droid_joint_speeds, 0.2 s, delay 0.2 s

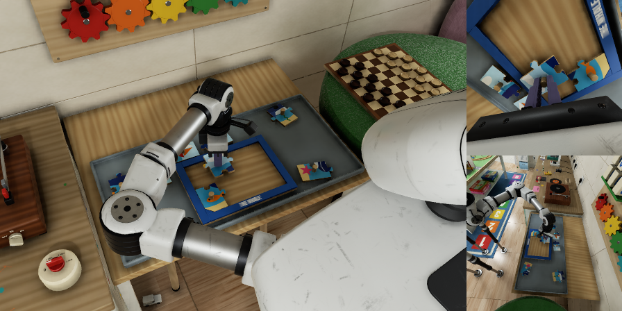R joints -50 94 90 111 85 89 59, 700 -50 780, -1 -1 -100, -86 50 1, 12. Torso joints 501. Base. Camera 94 321 1635, 53 -37 -76, -55 -83 2

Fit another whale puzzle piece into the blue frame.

[0.00, -0.01, 0.02, 0.00, 0.02, -0.01, 0.00, 1.00, 0.000, 0.000, 0.000, 0.00]
